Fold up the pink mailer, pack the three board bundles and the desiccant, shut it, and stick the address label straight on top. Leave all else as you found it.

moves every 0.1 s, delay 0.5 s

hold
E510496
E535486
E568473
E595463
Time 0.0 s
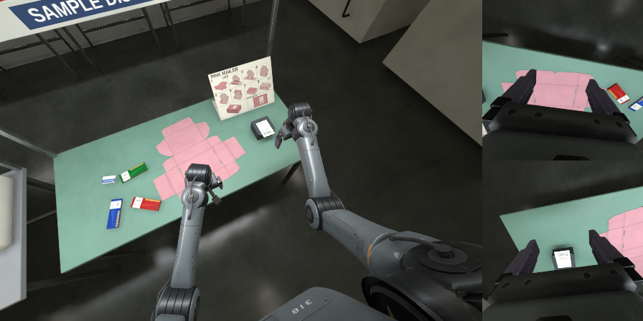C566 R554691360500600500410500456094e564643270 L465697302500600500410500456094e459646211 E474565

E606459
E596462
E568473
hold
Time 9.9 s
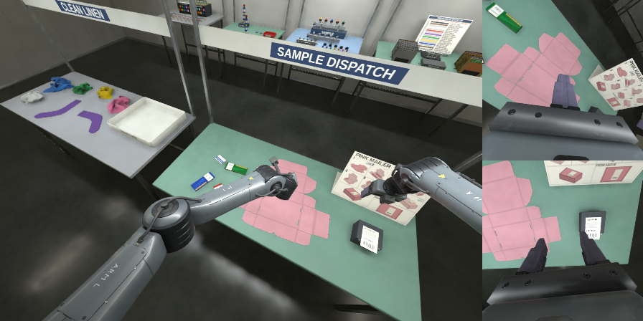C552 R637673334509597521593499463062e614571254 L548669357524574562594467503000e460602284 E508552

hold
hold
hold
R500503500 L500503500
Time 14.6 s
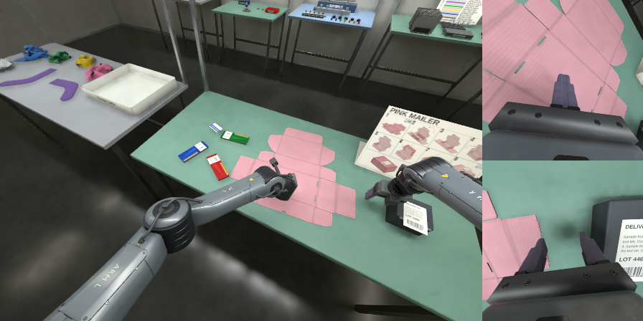C552 R639673332510598519593498463062e614570254 L548671357524574562594467503000e460603284 E508552

hold
hold
hold
R500503500 L500511500
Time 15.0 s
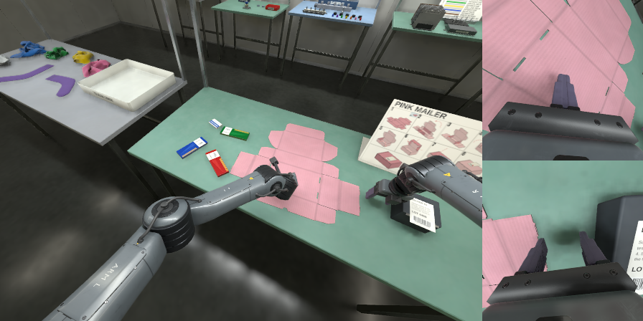C552 R639671332510598519593498463062e615569254 L548669356524574562594467503000e460602284 E508552

R500504499 L500520500
R500505499e501507499 L500517498
R500505499e501508499 L500509498
R500505499499500499500e499508501 L500507499
R500505499 L500509499
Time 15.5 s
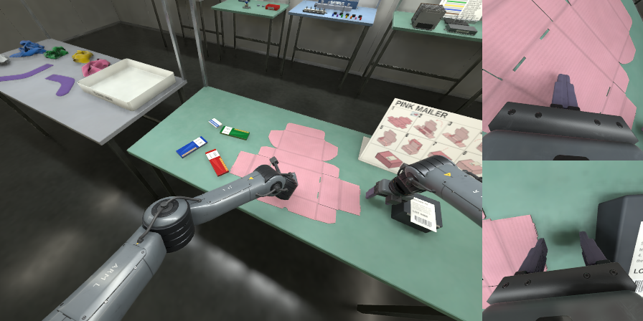C552 R639671332510598519593498463062e615569254 L548669357524574562594467503000e460602284 E508552

hold
R501501499
hold
hold
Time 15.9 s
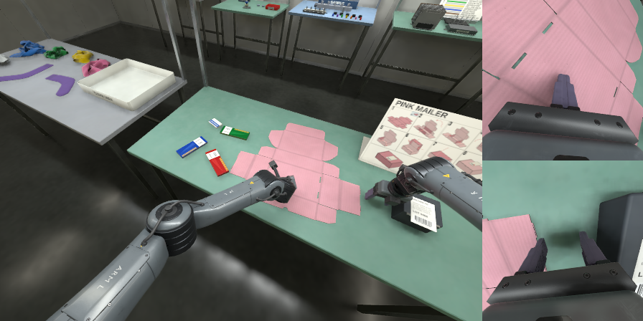C552 R639673332510598519593498463062e615572253 L548675356524574563594466503000e461604282 E508552

hold
hold
R501500498
hold
R501500498
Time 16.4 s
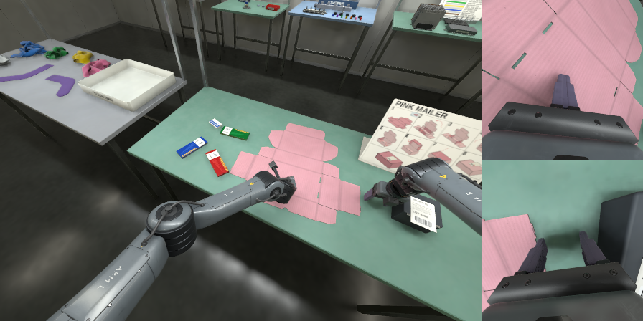C552 R639674332511598518593497463062e614573254 L548675356524574563594466503000e461604282 E508552

hold
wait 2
R500503499 L500510498
R500506500 L500511498
R499508500e499510500 L500512497
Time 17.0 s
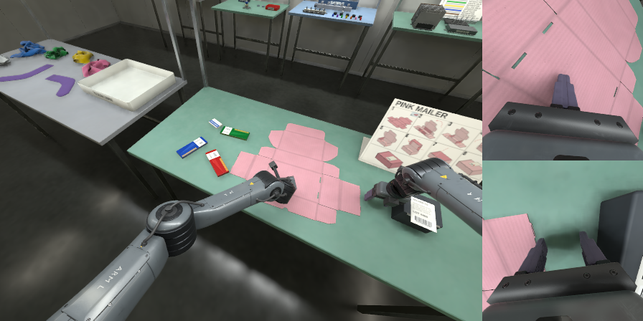C552 R639674332511598518593497463062e615573253 L548675356524574563594466503000e461604282 E508552

R498507499e500510499 L500513497
R496504499e499505500
R493503501e496501501
R489503502e497501504 L500514496
R487503503500499501500e496500502
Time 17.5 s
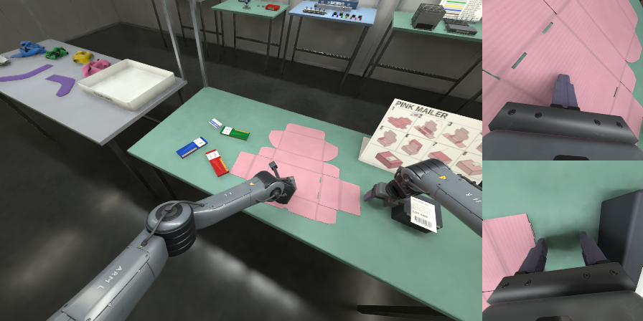C552 R639676332511598518593497463062e614574254 L548675356524574563594466503000e461605282 E508552

R490498502501499503500
R494493500502500505500
R493489501504500511500
R490488502506500516500
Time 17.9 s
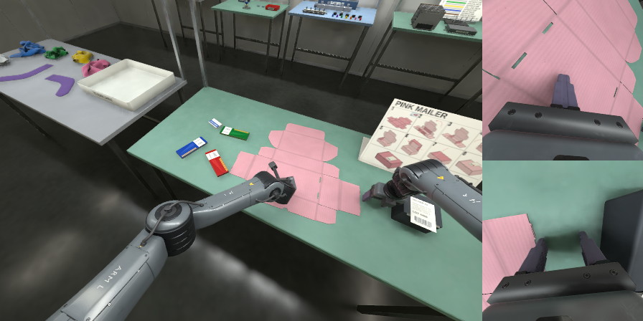C552 R638677332511598518593497463062e614576254 L547675356524573563594466503000e460605282 E508552

R486488504508499519500
R481488506508499520500
R475490508508500521500
R469493510508500520500
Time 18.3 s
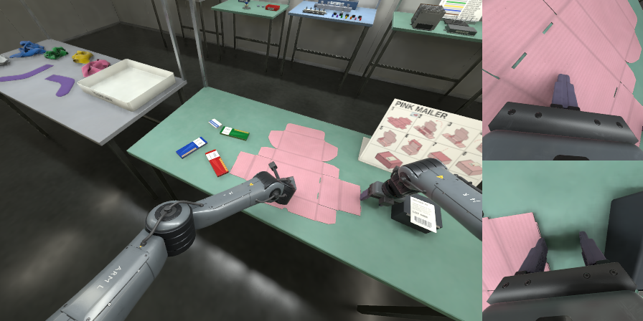C552 R636675333508598519593500463061e615575253 L547675356524573564594466503000e460605282 E508552

R467497511506500516500
R471497509505500511500
R474499508503500507500
R476501507502499504500
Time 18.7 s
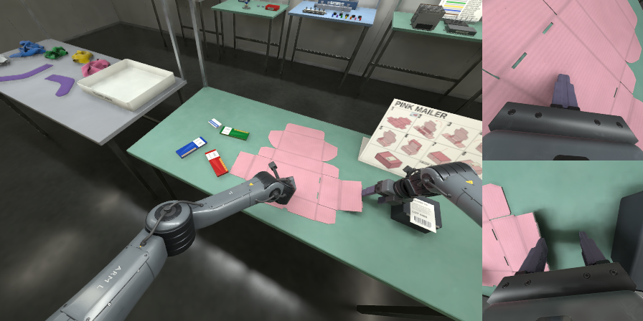C552 R633670334484595528590526464061e620575247 L547675356524573564594466503000e460605283 E508552

R500502498502499504500
R529500486502500505500
R542496481502500505500
R534493485501500503500
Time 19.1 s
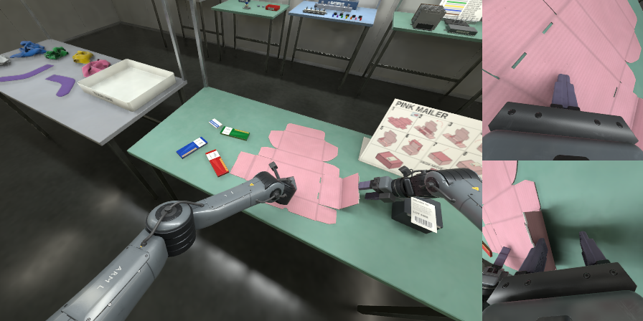C552 R622667339463585537581549467061e622579244 L548675356524573564594466503000e461605282 E508552

R508488496
R483488505
R471505509500500501500
R471522509500500501460
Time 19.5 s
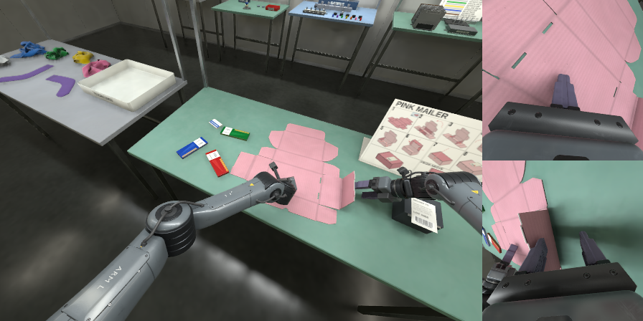C552 R622667338457581539577556470062e623581243 L548675356525573564594466503000e461605282 E508552

R477519504498500495460
R485504500496500488460
R490496497494500485500
R490497496494500485460
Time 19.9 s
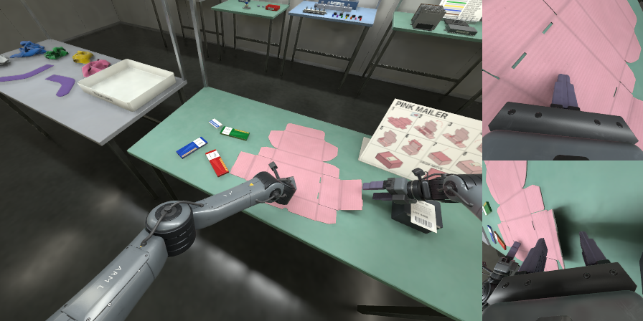C552 R626662337454579540576558470062e624579242 L548675356525573564594466503000e461605282 E508552

R487498496494500486464
R485501495493500487500
R487504494495499492500
hold
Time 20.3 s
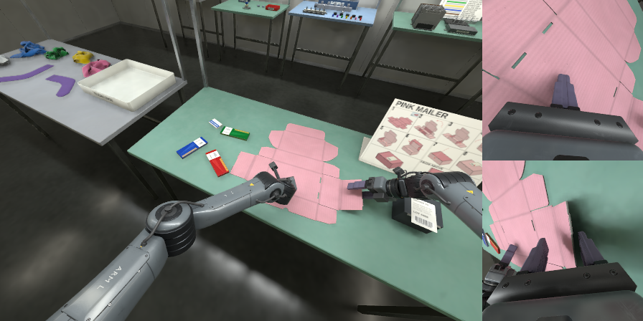C552 R616668340461584538580552469051e623580244 L548675356525573564594466503000e461605282 E508552

hold
hold
hold
L487497490
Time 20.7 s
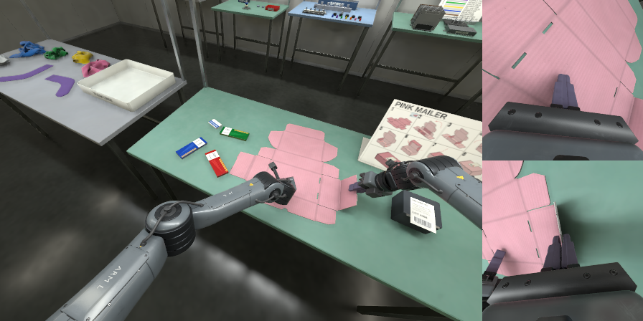C552 R613664340480593531589530465004e620574247 L547675356524573563594466503000e460605282 E508552

R497509488498499499500 L474481484
R501508474497501495500e511493488 L464470484
R505508458495501491500 L463467485498500501500
R508508449494500490500 L461475481495500502500
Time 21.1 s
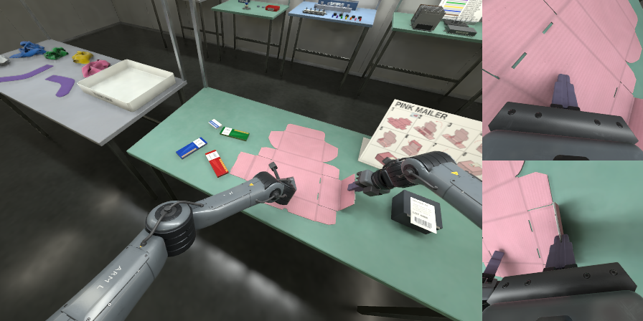C552 R612664341483594530589528465002e619573248 L548675356524574563594466503000e460605282 E508552

R506508447494500490500 L457483479493500503500
R501508448494501490500 L453488478492500504500
R498508449494501490500 L451491478492500504500
R495509449494500491500 L450492478492500505500e470495500
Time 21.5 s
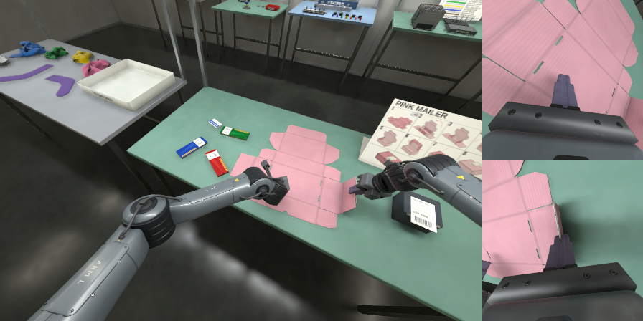C552 R612663335486595529590525463002e622572245 L537665351524574562594467503000e447604286 E508552

R494509452495500492500e508497484 L451492477491500505500e469483503
R496509468496500495500 L451491478491500505500e466469505
R498509485 L449491478491500505500e463462504
L449491478491500505500e464460501
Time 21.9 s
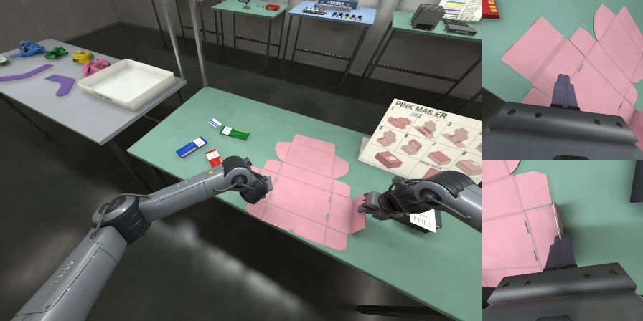C552 R613663315499597524591511460002e630568233 L518658342521581555596471506000e431604287 E508552

L450492476491500505500e464460497
L450491476491500504500e465459493
L450491476491500504500e466462489
L449491476491500505500e466463486
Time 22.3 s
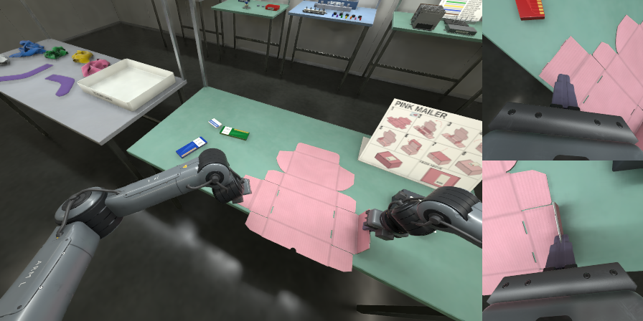C552 R611663301508598521591501459002e634567225 L497654333516588544597478508000e417598288 E508552

Re499502503 L450490476491500505500e469462483
L450491476490500504500e471464480
L454491478491500504500e473468479
L471494485e485481486
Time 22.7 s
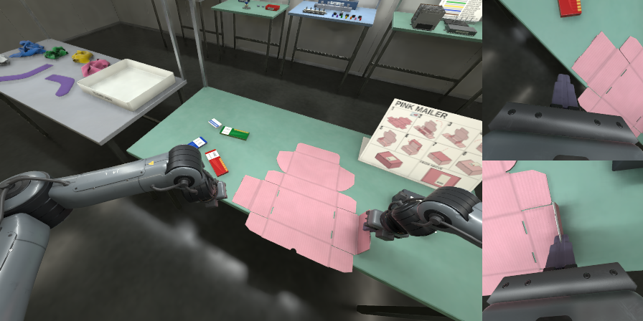C552 R611663301508598520591501459002e634566225 L476650324510594533598485510000e401580287 E508552

L489498493498500501500
hold
hold
hold
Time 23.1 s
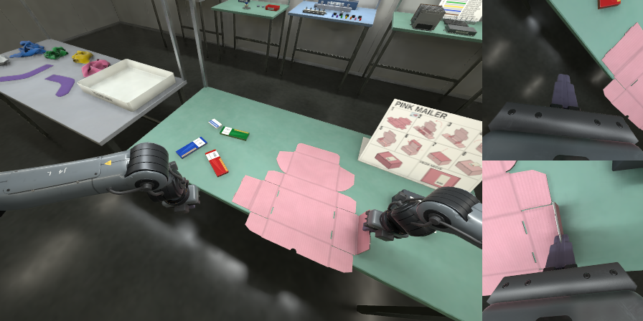C552 R611663301508598520591501459002e634567225 L455646315504598521599493512000e387565279 E508552

hold
L499501498
L498501497
hold
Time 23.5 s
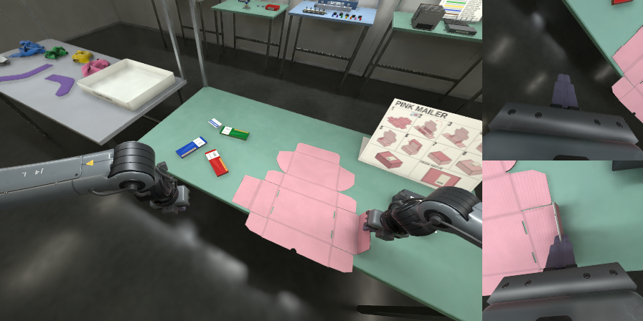C552 R611663301508598520591501459002e634567225 L451645313503598518599495512000e382560275 E508552

hold
L499501499
hold
R501508494498500499532
R502509493
R504508492
R506507491
R506506492
